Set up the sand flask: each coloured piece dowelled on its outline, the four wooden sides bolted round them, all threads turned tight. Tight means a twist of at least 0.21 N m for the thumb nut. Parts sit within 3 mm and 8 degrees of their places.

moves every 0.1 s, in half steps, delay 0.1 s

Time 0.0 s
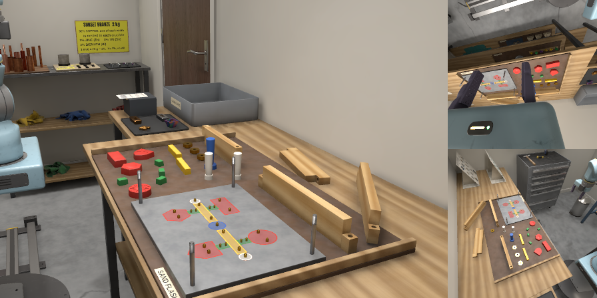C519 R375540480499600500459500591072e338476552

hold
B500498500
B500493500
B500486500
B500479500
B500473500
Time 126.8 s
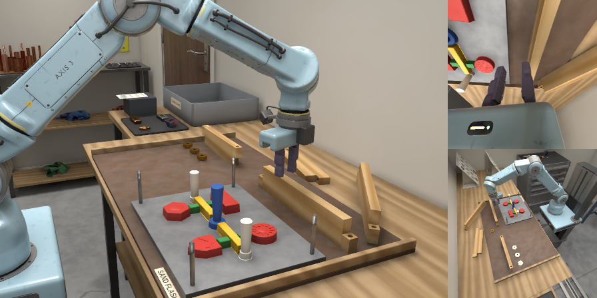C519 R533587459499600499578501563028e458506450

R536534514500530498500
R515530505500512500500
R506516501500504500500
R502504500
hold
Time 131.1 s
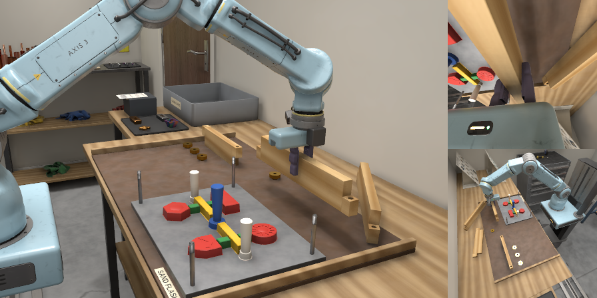C519 R538586460500600500591500541019e465500453

R427454468
R412470461
R406486460
R404494459
R407498458
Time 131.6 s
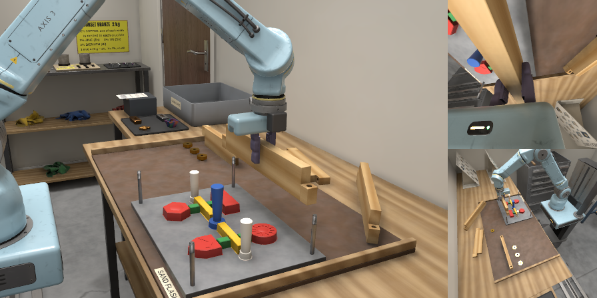C519 R516577450501600500591499541019e449482448

R405500457
R407498458
R406498460
R407500458500502502500
R407500458
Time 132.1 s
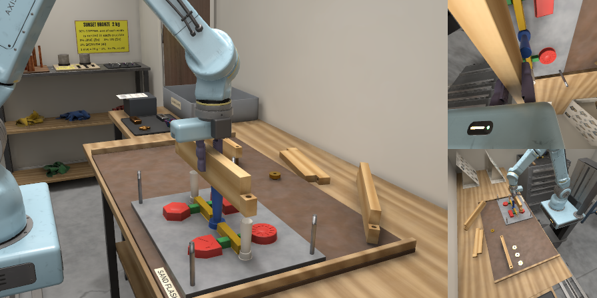C519 R490577439501600500591500541019e432470442

R414502461
R421506467
R449516479
R482524490
R497520497
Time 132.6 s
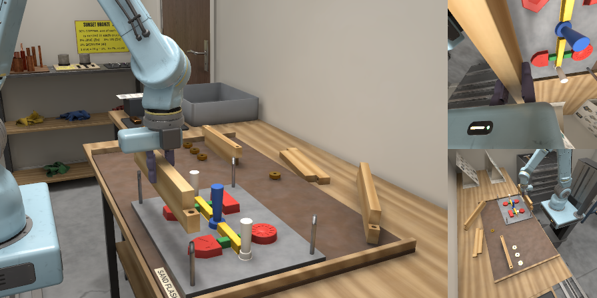C519 R471580431500600500592500540019e420464436

hold
hold
hold
hold
R502502498500498500500
R503504495
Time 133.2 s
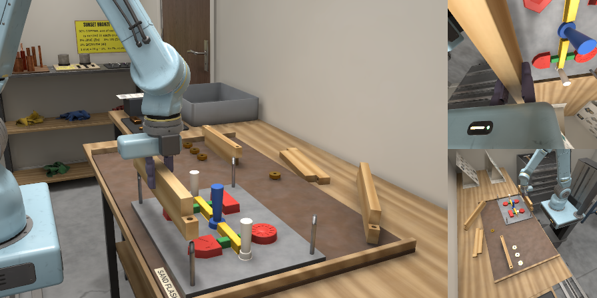C519 R471582431500600500591500540019e422465436

R503508497500498500500
R500508498
R500510500
R500508500
R500506502
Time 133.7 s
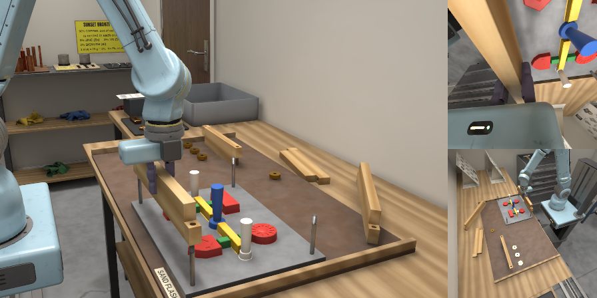C519 R471584430500600499591500542019e424466436

hold
hold
hold
R498498500
R498494500505500503500
R498492500507502504500
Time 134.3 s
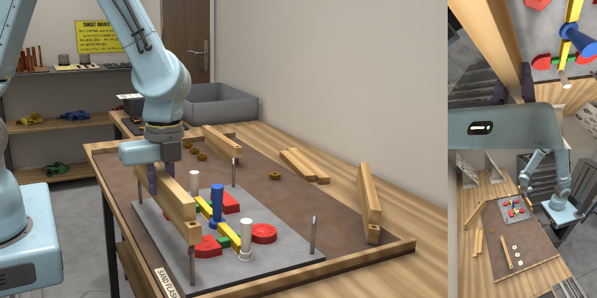C519 R471584430500600499591500542019e424466437

hold
R498496502
R498492500
R500490500
R500492500
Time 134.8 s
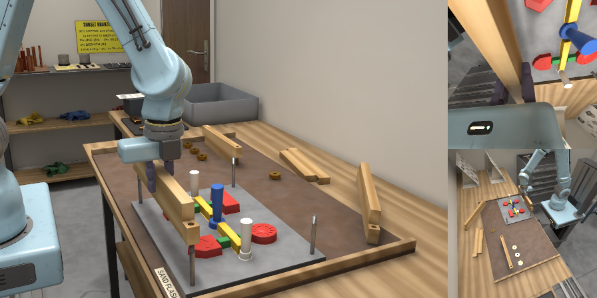C519 R471583430499600502591500541019e423465435

hold
hold
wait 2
R502500498498500500500
R503502497
R502506498
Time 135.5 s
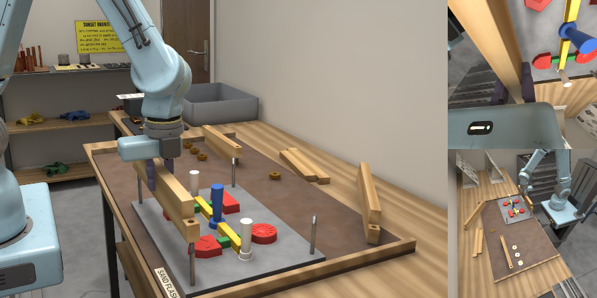C519 R471582430499600502591500541019e423465435

R500510500
R500510500
R500508500
R500504500
hold
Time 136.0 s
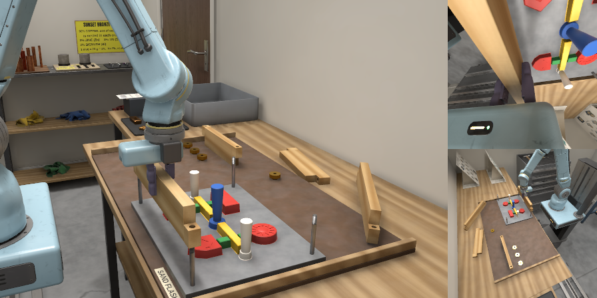C519 R471585429499600501591500541019e425466435

hold
R500500500
R498502498503498497500
R499506496505498495500
R501508496
R500508498502500500500
